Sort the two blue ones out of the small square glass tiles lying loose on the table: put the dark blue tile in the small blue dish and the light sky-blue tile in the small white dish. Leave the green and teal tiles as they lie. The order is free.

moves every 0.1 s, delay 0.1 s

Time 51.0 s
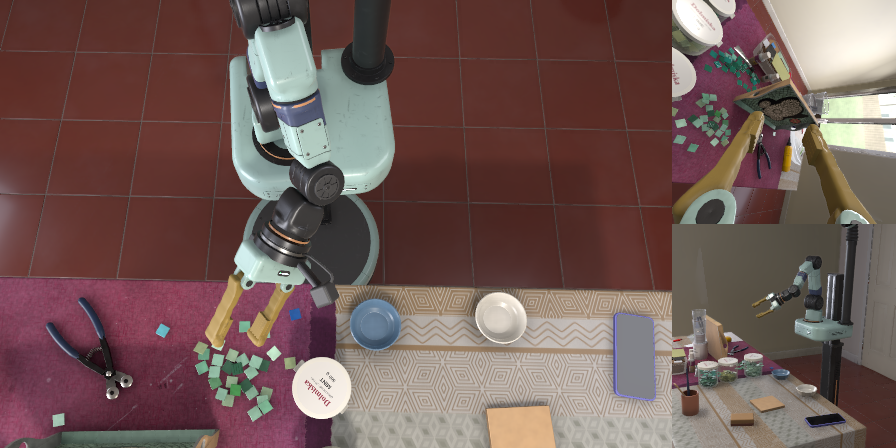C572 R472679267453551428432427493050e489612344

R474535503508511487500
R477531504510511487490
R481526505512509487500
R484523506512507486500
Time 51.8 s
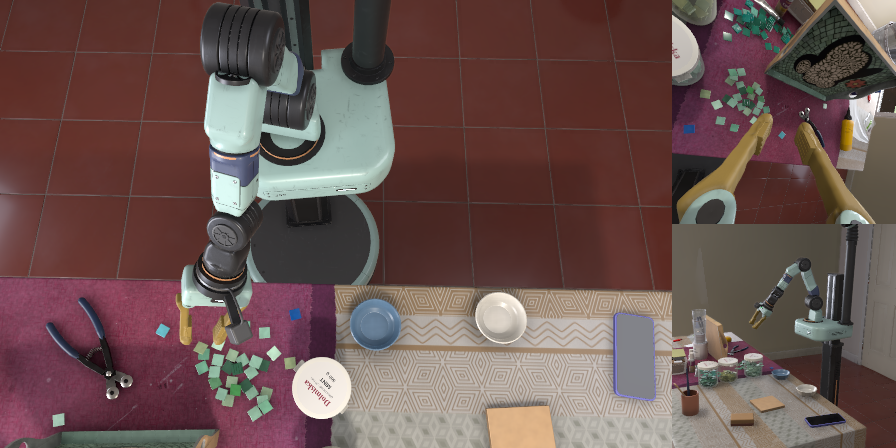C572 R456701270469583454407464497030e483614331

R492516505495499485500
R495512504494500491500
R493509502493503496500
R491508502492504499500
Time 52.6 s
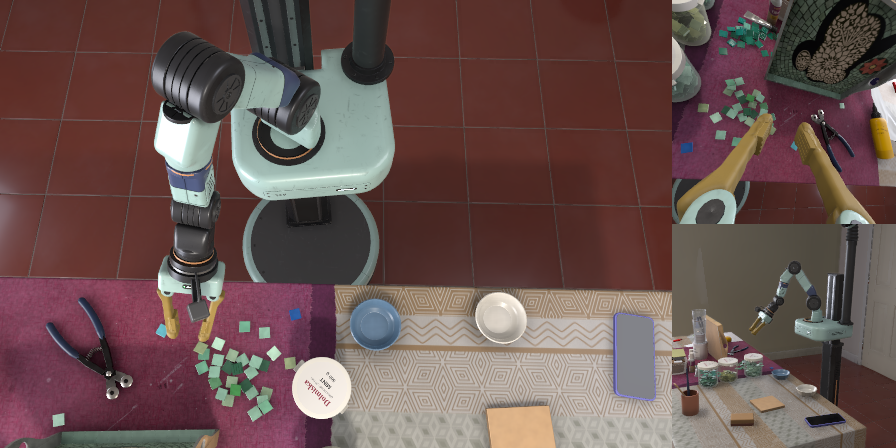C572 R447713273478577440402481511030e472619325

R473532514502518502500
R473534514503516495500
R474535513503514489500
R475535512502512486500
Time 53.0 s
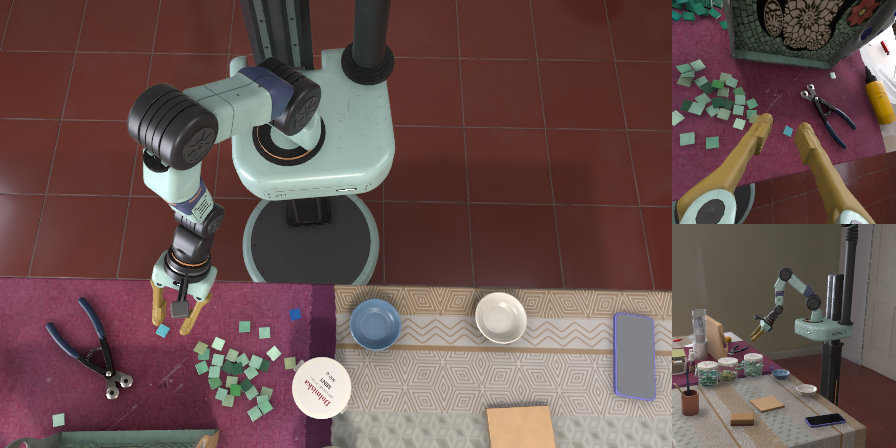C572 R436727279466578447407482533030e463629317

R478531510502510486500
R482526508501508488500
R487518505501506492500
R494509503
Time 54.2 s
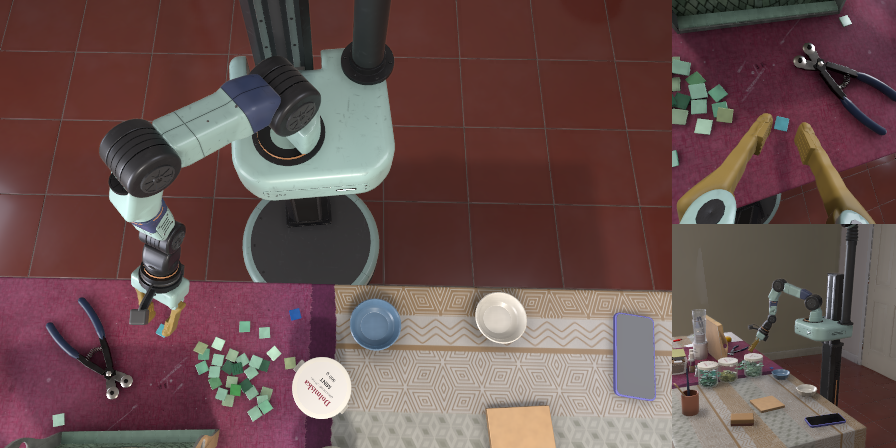C572 R425747281475585453412500547030e448646316

R499517499
R499512500
R500509500
hold
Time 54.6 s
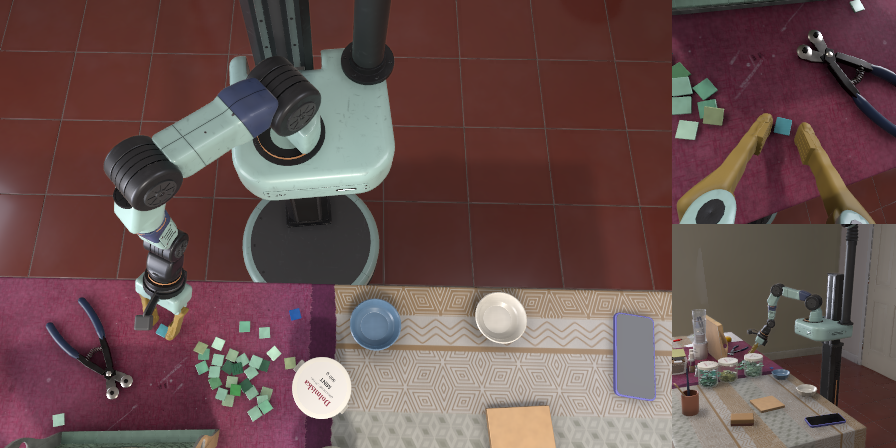C572 R424754280475585454412500547030e447653314

hold
R500502500500500500490
R500502500500500500490
R500502500500500500490
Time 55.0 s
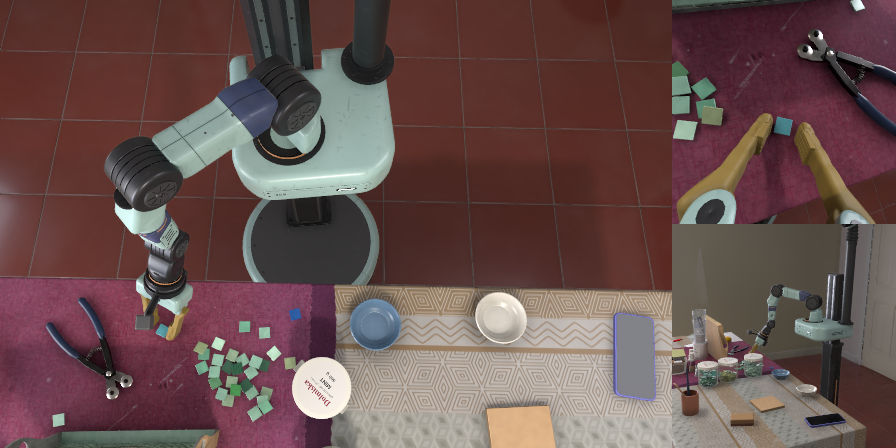C572 R424754280475585453412500547030e447654314

hold
hold
R499502500501500500490
hold
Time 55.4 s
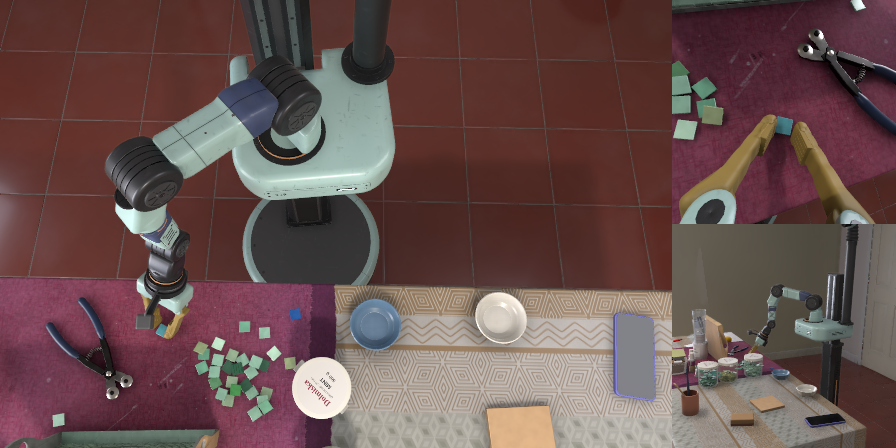C572 R424754280475585453412500547021e447654314

hold
hold
hold
hold
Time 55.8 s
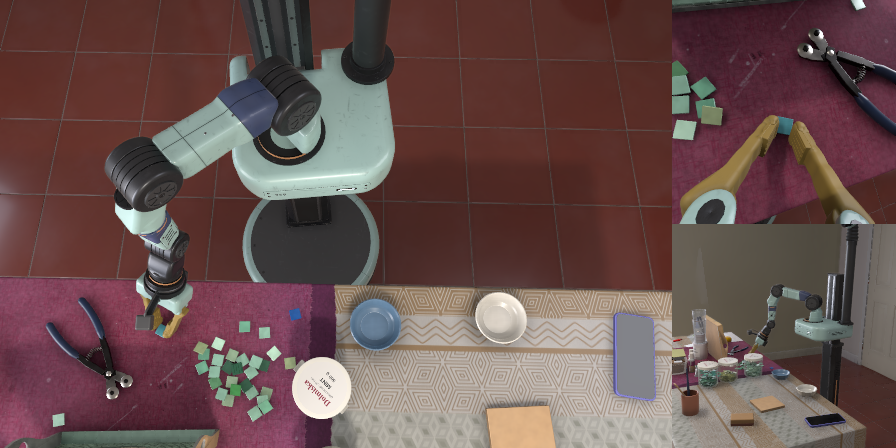C572 R424754280475585453412500547015e447654314

R500501500500500500496
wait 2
R502495499
R504488498
R508479497500497500500
R514473495500494500500
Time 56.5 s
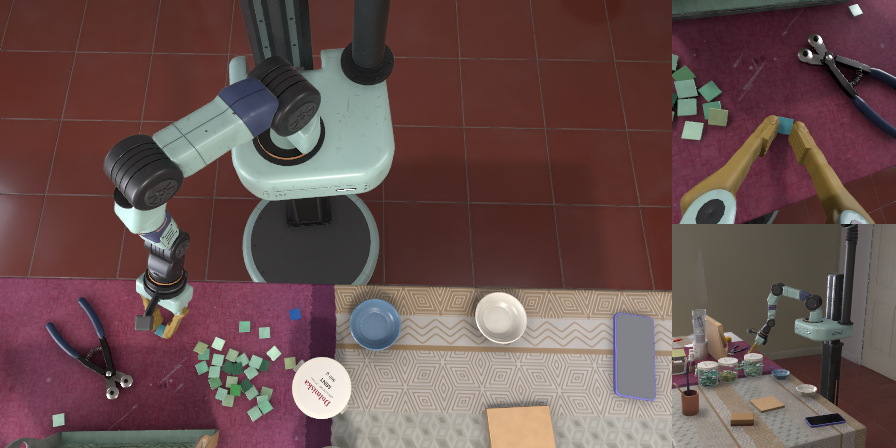C572 R425751280475585454412500547015e448652314

R525468490499491499500
R536467486499488499500
R545469484499486499500
R550473483498485499500
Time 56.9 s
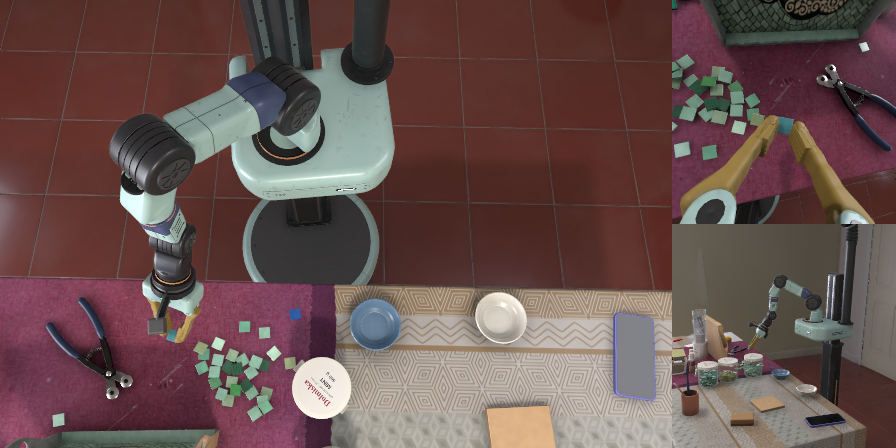C572 R437738275481585450406500535015e454640314

R553477483498485499500
R555480484498484499500
R556482486498484499500
R558484488498484498500
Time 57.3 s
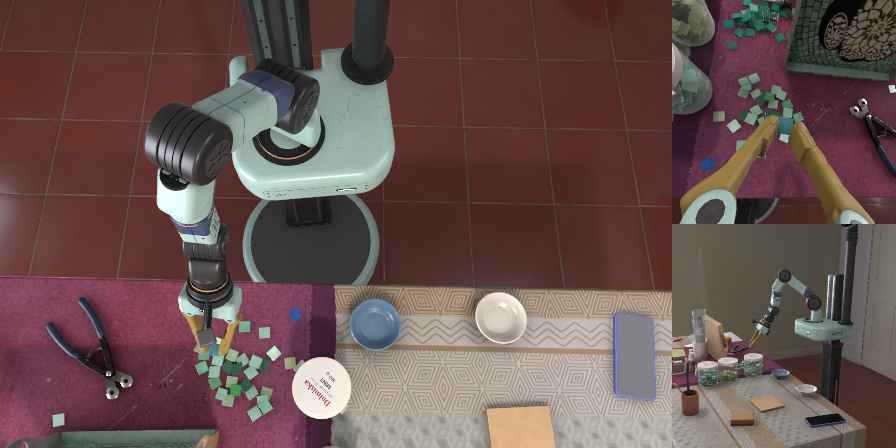C572 R458728268492584446401500515015e467631313

R559486490499484498500
R559488492499485499500
R560491495498485499500
R561493499498484498500
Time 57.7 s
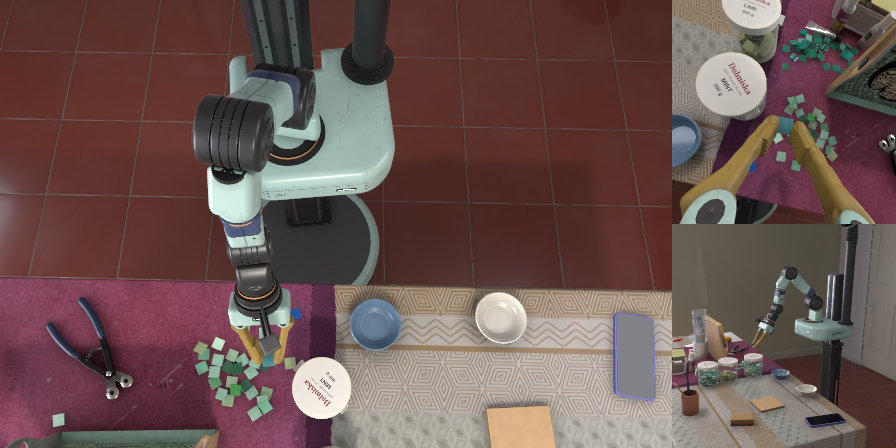C572 R481723264503583444400501495015e480626313

R561495502499484498500
R560497504499484498500
R560500507499484499500
R560503509499485499500
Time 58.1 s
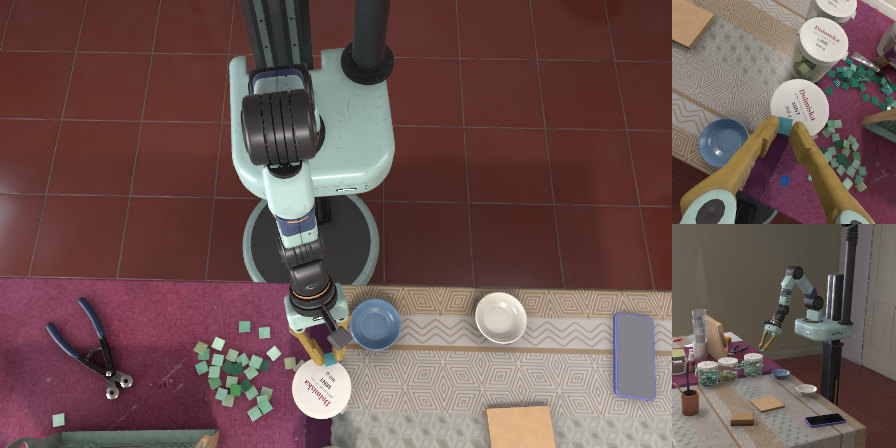C572 R506721264516582445404501473015e492624314

R560505512499485498500
R559507514499484498500
R558509516499484499500
R558511517499484499500
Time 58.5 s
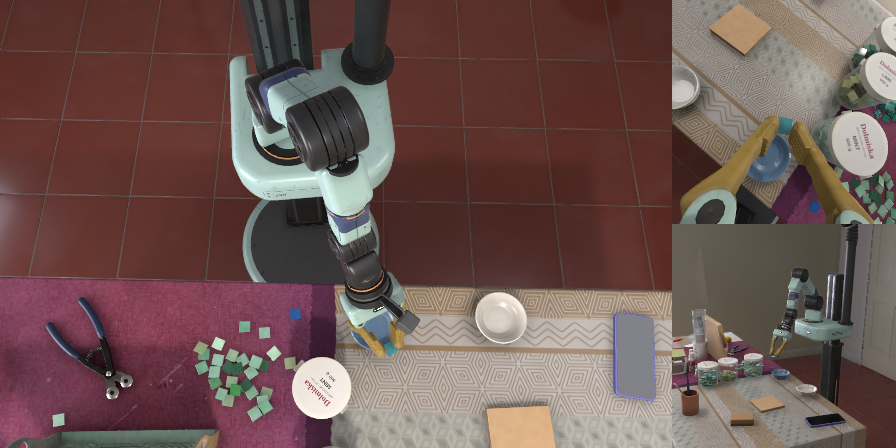C572 R530723269528581448411501454015e504627315

R557513518499485498500
R556514519499485498500
R556516519499484499500
R555517519499484499500
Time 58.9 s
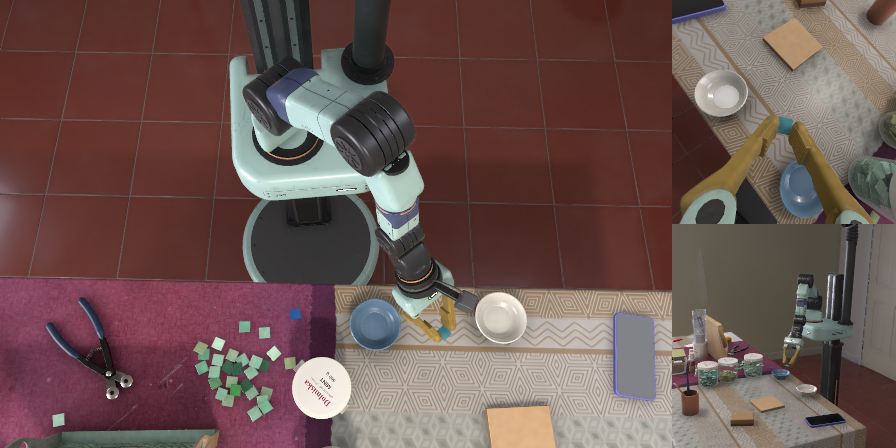C572 R553729276538580454422500437015e516633316

R553519519499485499500
R550520518500486499500
R542520514500487499500
R532517509500490499500
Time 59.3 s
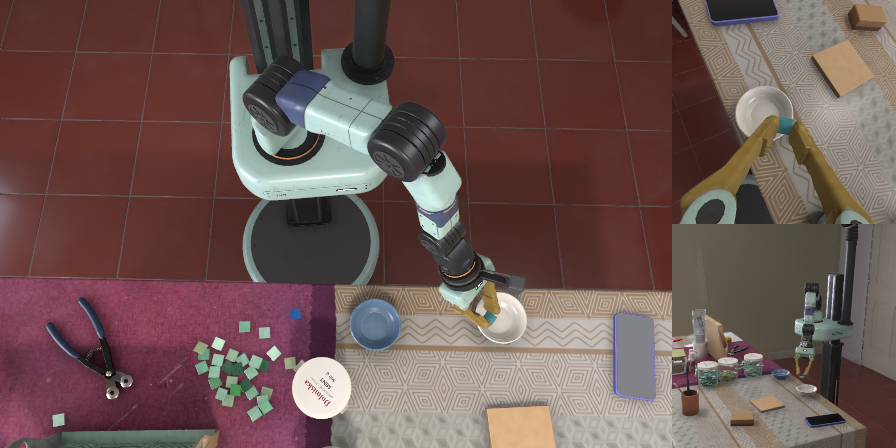C572 R574737283547580461437500423015e527643319

R518510505500494499500
hold
hold
hold
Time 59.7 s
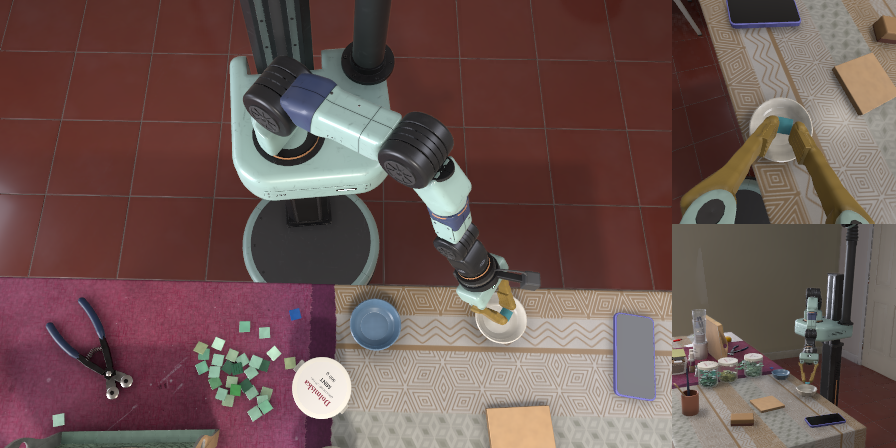C572 R581740284550579465442500418015e530649319

hold
R502511498
R504521496
R504524496499500499500
R502521497
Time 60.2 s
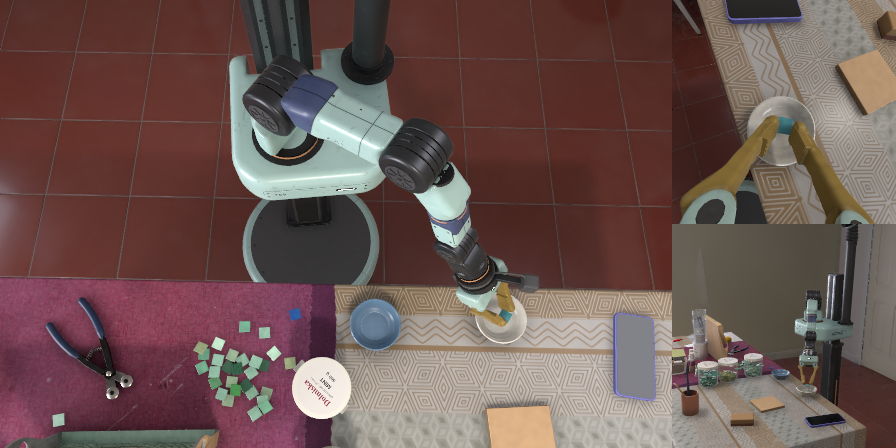C572 R581744283550579465442500418015e531653319

R501516499
R500511500
R500506500
hold
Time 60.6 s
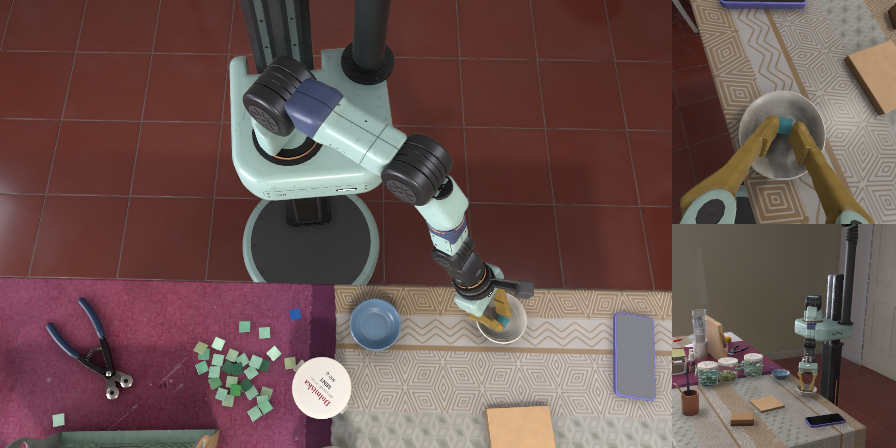C572 R582752283551578464442500418015e532661318

R499500500
hold
hold
R500500500500500500510
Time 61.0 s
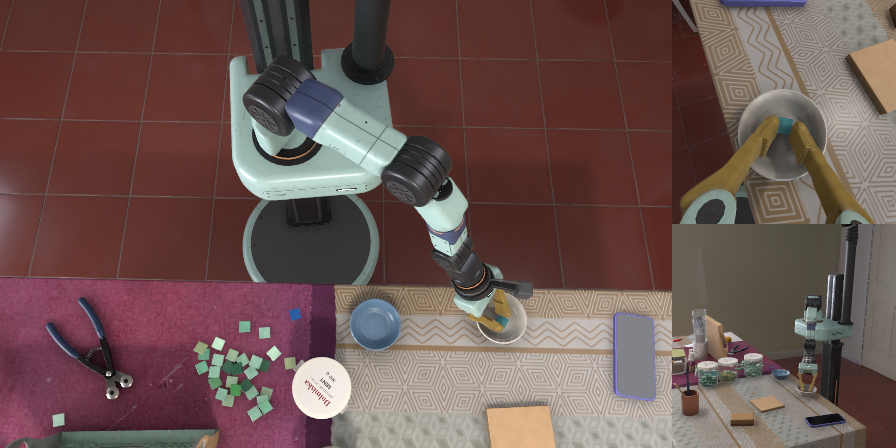C572 R582752283551578464442500418015e532661318

R500500500500500500508
hold
hold
hold
hold
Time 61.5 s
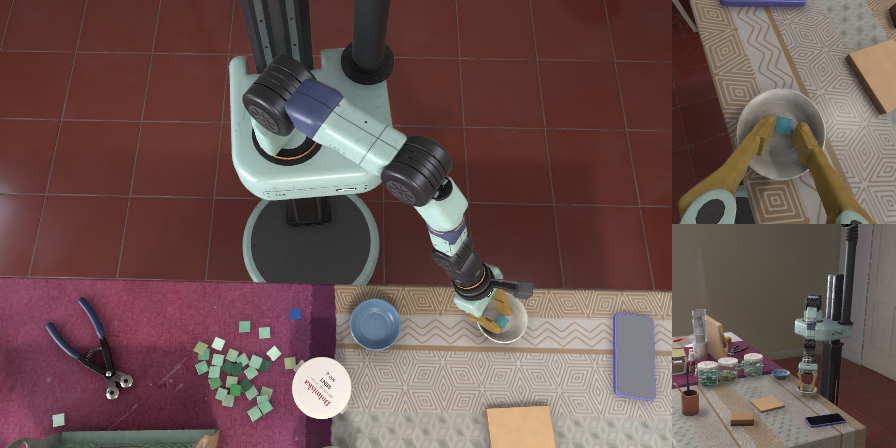C572 R582752283551578464442500418023e532661318

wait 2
R500499500
R500494500e500494500
R500487500e500487500
R500480500e500480500
R500474500e500475500
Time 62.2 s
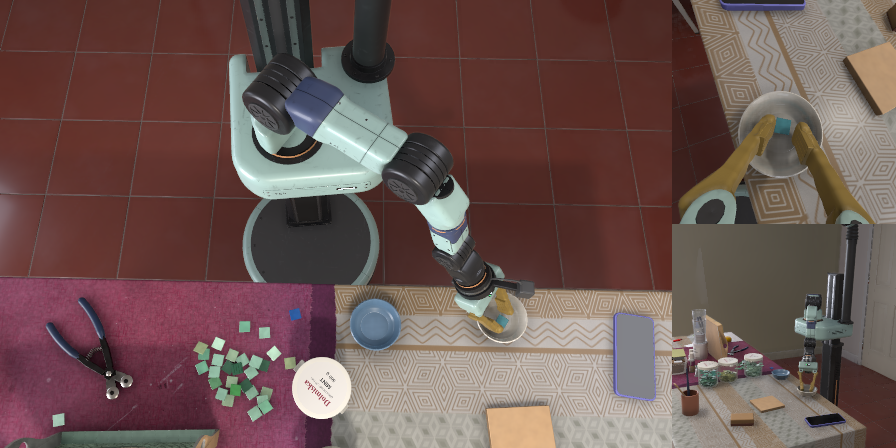C572 R582749283551578464442500418023e532658318

R500471500e499472500
R500476500e499476500
R500481500e500481500
R500481500e500481500
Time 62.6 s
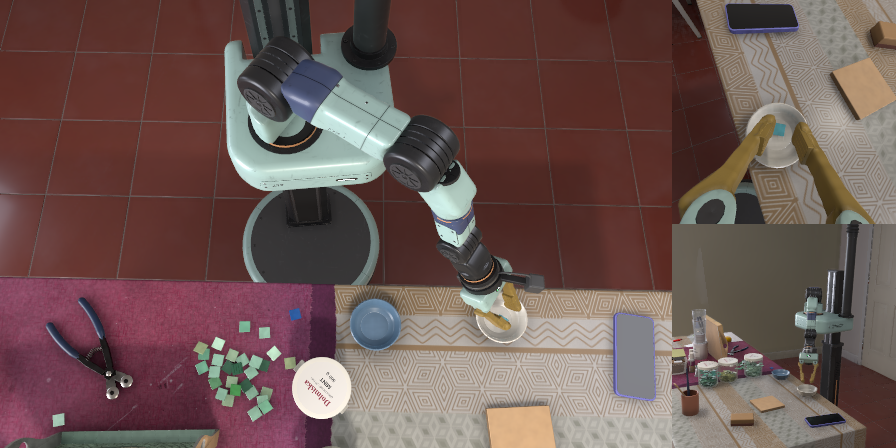C572 R582739283551578464442500418023e532648318

R499481500e500481500
R499482500e500482500
R500483500e500483500
R500482500e500482500
